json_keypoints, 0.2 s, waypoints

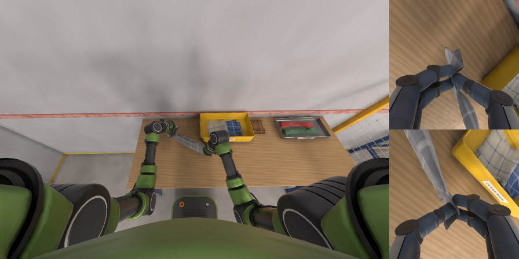R 448 -99 181, 40 -10 -91, 67 -64 36, 0, tips 0 -5 141, 12 6 144, -12 6 144. L 569 147 181, 22 -11 -97, 63 -75 22, 0, tips 0 5 141, 12 -8 144, -12 -6 144. Base. Head 0 58. Camera 102 0 978, 53 0 -85, 0 -100 0
{"right": {"points": [399.8, -87.1, 290.4, 441.1, -92.4, 177.4, 454.5, -105.2, 184.7], "thumb": [0.0, -5.2, 141.2], "index": [11.5, 5.9, 143.7], "middle": [-11.5, 5.7, 143.6]}, "left": {"points": [542.7, 159.4, 297.9, 574.8, 139.2, 183.6, 562.3, 154.1, 179.2], "thumb": [0.0, 5.2, 141.0], "index": [11.5, -7.8, 143.9], "middle": [-11.5, -6.4, 143.8]}, "base": [0.0, 0.0, 0.000], "head": [-0.001, 1.014]}

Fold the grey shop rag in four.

{"right": {"points": [431.9, -102.5, 286.5, 482.4, -107.2, 177.4, 496.9, -117.7, 186.3], "thumb": [0.0, 14.0, 129.9], "index": [11.5, -10.6, 135.7], "middle": [-11.5, -10.5, 135.5]}, "left": {"points": [531.9, 161.0, 296.7, 572.3, 144.5, 184.5, 558.2, 157.7, 179.2], "thumb": [0.0, -14.1, 129.6], "index": [11.5, 9.8, 135.0], "middle": [-11.5, 8.7, 136.1]}, "base": [-0.1, 0.0, 0.000]}
